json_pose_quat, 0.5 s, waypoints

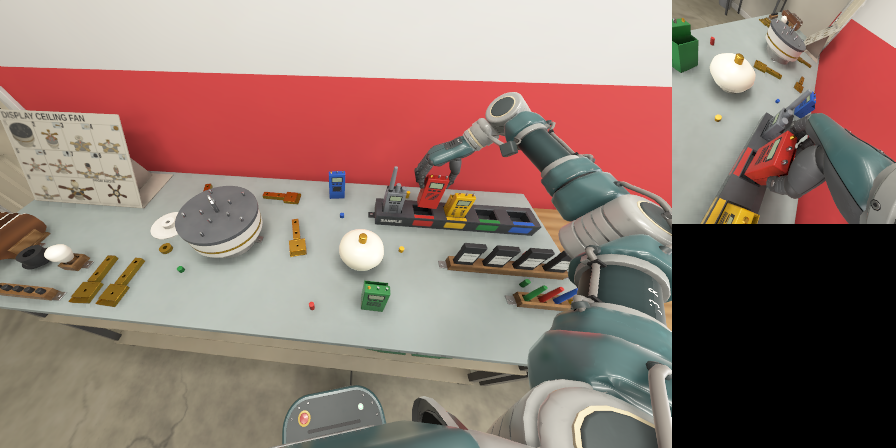R 584 -375 952, -1 0 -100, 29 96 0, 50, tips 15 10 125, 21 76 126, 4 75 126, -13 67 122, -28 69 109. Base. Head -9 50. Camera 130 -18 1379, 63 -10 -77, -16 -99 0
{"arm": {"position": [0.584, -0.375, 0.952], "rotation": [0.007, -0.146, -0.989, -0.001], "gripper": 0.050, "thumb": [0.015, 0.010, 0.125], "index": [0.021, 0.076, 0.126], "middle": [0.004, 0.075, 0.126], "ring": [-0.013, 0.067, 0.122], "little": [-0.028, 0.069, 0.109]}, "base": [0.000, 0.000, 0.000], "head": [-0.161, 0.874]}

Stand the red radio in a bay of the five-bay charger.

{"arm": {"position": [0.583, -0.375, 0.940], "rotation": [0.006, -0.144, -0.990, 0.001], "gripper": 0.035, "thumb": [0.017, 0.041, 0.119], "index": [0.020, 0.059, 0.121], "middle": [0.004, 0.062, 0.122]}}
